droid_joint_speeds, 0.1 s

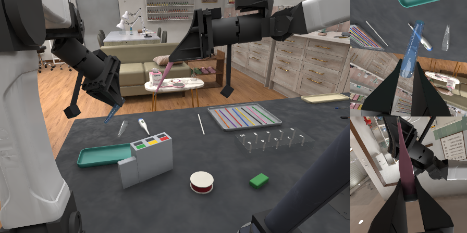R joints 39 -11 122 -13 61 6, 344 39 261, 38 92 -11, -90 39 17, 18. L joints 5 8 98 47 55 -26, 423 184 137, 31 -60 -74, 69 68 -26, 22. Camera -164 184 367, 87 -24 -43, -28 -96 -3

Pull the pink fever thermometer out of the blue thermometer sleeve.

[0.53, 0.00, -0.23, 0.60, 1.11, -0.06, 0.81, -0.01, 0.17, -0.17, -0.02, 0.52, 0.49, 0.76]
